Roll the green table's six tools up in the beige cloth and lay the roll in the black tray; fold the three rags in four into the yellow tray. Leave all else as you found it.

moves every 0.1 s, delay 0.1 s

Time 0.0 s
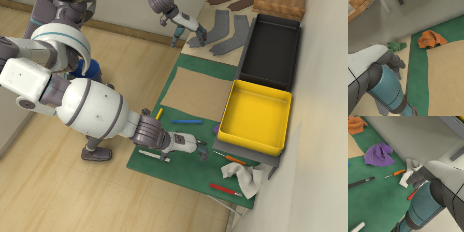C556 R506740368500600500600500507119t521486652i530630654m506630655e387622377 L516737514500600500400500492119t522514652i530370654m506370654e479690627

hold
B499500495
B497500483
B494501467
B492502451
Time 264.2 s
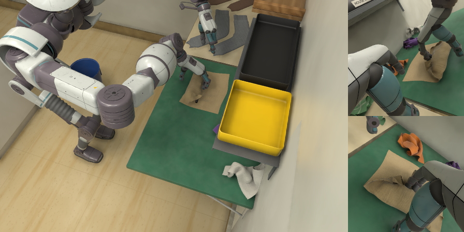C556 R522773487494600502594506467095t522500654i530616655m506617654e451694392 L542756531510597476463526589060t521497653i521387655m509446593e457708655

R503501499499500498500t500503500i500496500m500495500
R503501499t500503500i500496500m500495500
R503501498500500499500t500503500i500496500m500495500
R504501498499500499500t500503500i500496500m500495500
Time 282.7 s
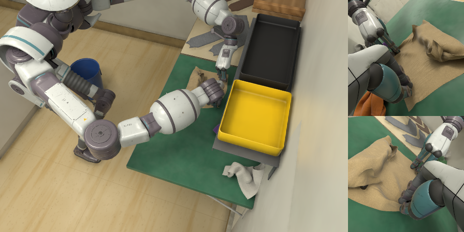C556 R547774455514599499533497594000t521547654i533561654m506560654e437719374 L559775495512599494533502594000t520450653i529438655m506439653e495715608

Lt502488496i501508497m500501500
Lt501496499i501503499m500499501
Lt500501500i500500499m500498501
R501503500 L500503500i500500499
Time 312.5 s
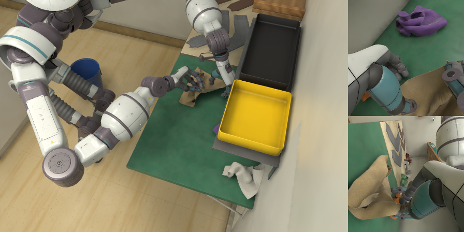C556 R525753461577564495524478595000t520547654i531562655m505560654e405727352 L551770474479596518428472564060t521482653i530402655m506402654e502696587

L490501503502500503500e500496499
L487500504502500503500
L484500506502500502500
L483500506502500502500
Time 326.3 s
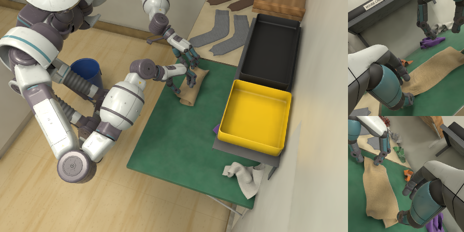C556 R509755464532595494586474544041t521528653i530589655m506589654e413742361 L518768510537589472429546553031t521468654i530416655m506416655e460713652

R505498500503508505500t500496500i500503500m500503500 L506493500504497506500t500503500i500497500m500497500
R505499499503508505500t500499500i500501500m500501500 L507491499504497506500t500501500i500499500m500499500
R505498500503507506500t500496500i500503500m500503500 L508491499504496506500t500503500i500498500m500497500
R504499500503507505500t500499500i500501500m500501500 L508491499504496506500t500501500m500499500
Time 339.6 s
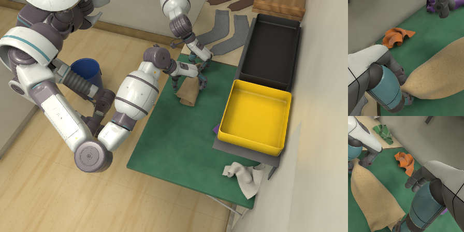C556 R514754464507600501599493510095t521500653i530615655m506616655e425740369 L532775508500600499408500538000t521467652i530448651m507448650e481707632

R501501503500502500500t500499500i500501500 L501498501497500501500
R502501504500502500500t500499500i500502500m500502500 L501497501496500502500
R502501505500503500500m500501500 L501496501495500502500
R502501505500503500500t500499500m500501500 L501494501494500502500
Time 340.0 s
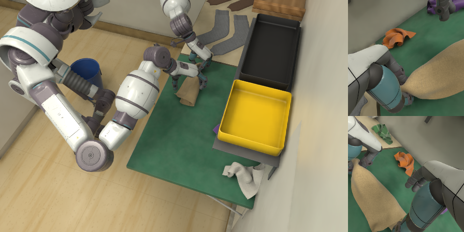C556 R515754465507600501599493508098t521499653i530617655m506617655e427741370 L532774508498600495408500538000t521467652i530448651m507448650e479708634

R502501505500503500500m500501500 L501494501494500503500
R502501506500503500500t500498500i500501500m500502500 L501494501493500503500
R502502507500504500500 L501494501492500503500
R503502508500504500500t500498500i500502500m500502500 L502493502492500503500
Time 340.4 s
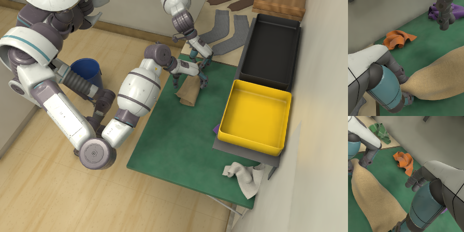C556 R516755467507600501600493503101t521497653i530618655m506619655e429741373 L532772508495599486408500538000t521467652i530448651m507448650e476708638

R503502510500505500500 L502493502492500503500
R503502511500506500500t500498500i500502500m500502500 L501493502492500503500
R504503512499507500500 L501494502492500504500
R504503513500507500500i500502500m500502500 L501493501492500503500e492499508
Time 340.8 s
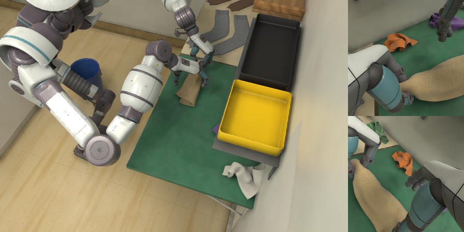C556 R517756471507600500600493495105t521495653i530621655m506620655e434742378 L532769508490596475408501538000t520467652i530447651m507448650e473709641

R504504513500507500500t500499500 L502494501493500503500e494497506
R504504512500507501500t500498500i500502500m500502500e513499514 L501494501494500502500
R504504511500506501500 L501496501494500502500
R504503510500505500500i500501500m500502500 L501496501495500502500
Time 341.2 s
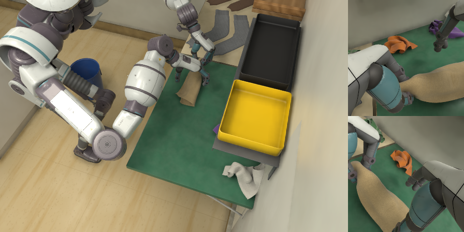C556 R519757476506600500599494485109t521493653i530623655m505622655e439742384 L533766508487593466408501538000t520467652i530447651m507448650e470708644

R502505509500504500500t501499500i500501500 L500498501497500502500
R502505507500504501500 L500498500498500501500
R502505506500503501500
R502506505
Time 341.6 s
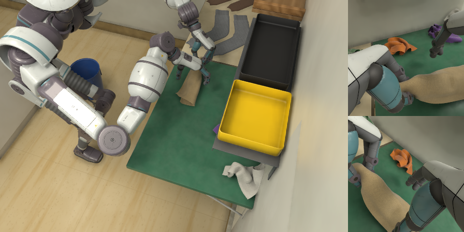C556 R520759480505600499598495479112t522492653i530624655m505624655e442744388 L533765508485591462407501538000t520467652i530447651m507448650e469708645

R501508504500502500500
R501509504500502501500
R501508504
R501507503
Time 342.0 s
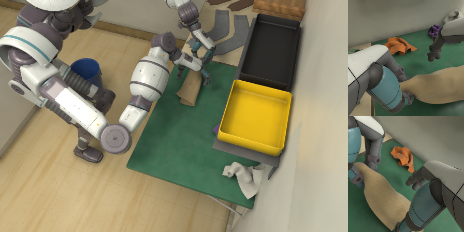C556 R520762482504600499597496476112t522492653i530624655m505624655e443746390 L533765508485591462407501538000t520467652i530447651m507448650e469708645

R500506501500501500500
R500504501 L500500500
hold
hold
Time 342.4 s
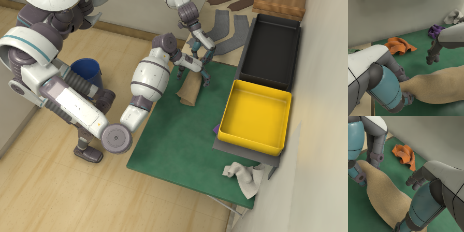C556 R521764482504600499597496475112t522492653i530624655m505624655e443747391 L533765508485591462407501538000t520467652i530447651m507448650e469708645

hold
Re502490496
Re503477491
Re503469489
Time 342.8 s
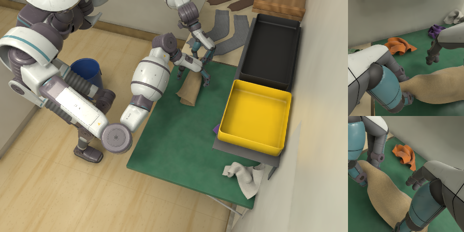C556 R521765482504600499597496475112t522492653i530624655m505624655e443742389 L533766508485591462407500538000t520467652i530447651m507448650e469709645

Re503467490
R500500501e503467491
Re503466492
Re502465492
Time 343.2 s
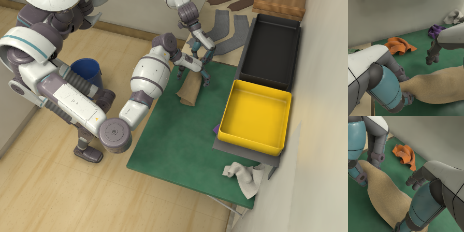C556 R521765483504600499597496475112t522492653i530624655m505624655e445729385 L533765508485591462407501538000t520467652i530447651m507448650e469708645

Re502465494
Re501469495
hold
hold
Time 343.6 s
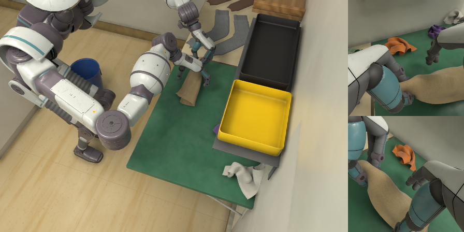C556 R521764482504600499597495475112t522492653i530624655m505624655e445717383 L533765508485591462407501538000t520467652i530447651m507448650e469708645

hold
hold
hold
R500502500
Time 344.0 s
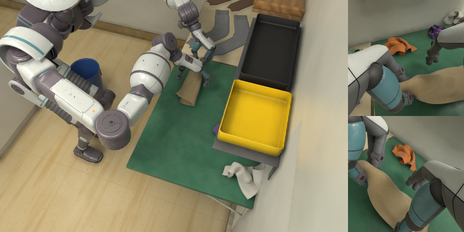C556 R521765482504600499597496475112t522492653i530624655m505624655e445717383 L533765508485591462407501538000t520467652i530447651m507448650e469708645

R500504500501500500500 L500499500
R500506500 L500499500
R500506500502500500500i500499500 L500498500
R500507500502500500500 L500498501499501500500
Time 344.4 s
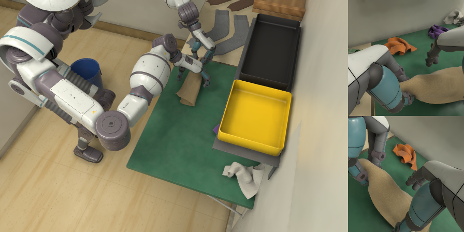C556 R521767483504600501597496475112t522492653i530624655m505624655e445719383 L533765508485591462407501538000t520467652i530447651m507448650e469708645

R500507500502501500500 L500497501
R500508501502501500500 L500498501499500501500
R500508501503500500500 L500498500
R500508500e497504497
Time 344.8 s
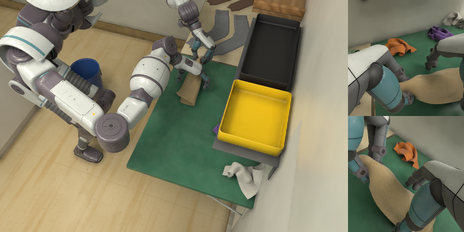C556 R521770483504600504597497474111t522492653i530623655m505624655e444722382 L533764509484591461408500538000t520467652i530447651m507448650e469708645

R500508500502501500500t500501500e498503498
R500508501502501500500 L500499500
R500507501502500501500
R500506500502500500500
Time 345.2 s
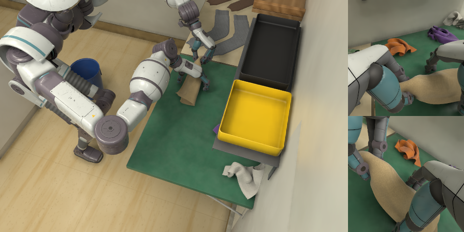C556 R521773483504600507596498474110t522493653i530623655m505624655e443724381 L533764509484591461408500538000t520467652i530447651m507448650e469708645

R500505500
hold
hold
hold
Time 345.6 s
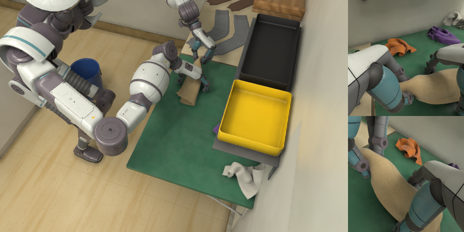C556 R521774483504600508596498473110t522493653i530623655m505624655e442725381 L533764508484591461408500538000t520467652i530447651m507448650e469708645

Rt500504500i500497500m500497500
Rt500506500i500496500m500496500
Ri500496500m500496500
Rt500505500i500496500m500496500
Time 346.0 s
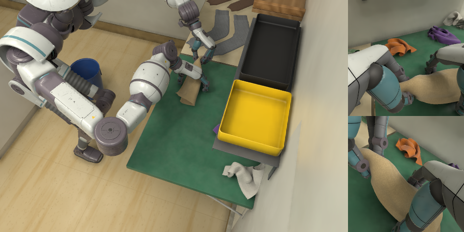C556 R521774483504600508596498473101t522498653i530619655m506620655e442725381 L533764508484591461408500538000t520467652i530447651m507448650e469708645

Rt499506500i500496500m500496500
Ri500496500m500495500
Rt500505500i500496500m500495500
Rt500505500i500496500m500495500
